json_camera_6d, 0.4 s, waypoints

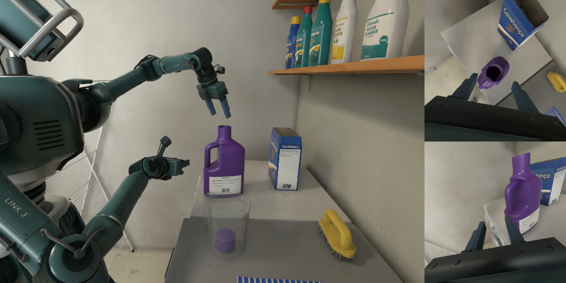R -114 72 878, 38 -4 92, 92 10 -37, 42. L 30 -106 919, 33 81 49, 62 21 -75, 75. Camera 474, 0 -97 -26
{"right": {"position": [-0.114, 0.072, 0.878], "rotation": [0.080, -0.994, -0.080, 0.922, 0.104, -0.372], "gripper": 0.042}, "left": {"position": [0.030, -0.106, 0.919], "rotation": [0.710, -0.554, 0.434, 0.624, 0.210, -0.753], "gripper": 0.075}}

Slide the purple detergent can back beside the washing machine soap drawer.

{"right": {"position": [-0.114, 0.073, 0.878], "rotation": [0.080, -0.994, -0.080, 0.922, 0.104, -0.372], "gripper": 0.042}, "left": {"position": [0.050, -0.039, 0.955], "rotation": [0.709, -0.554, 0.435, 0.625, 0.210, -0.752], "gripper": 0.075}}
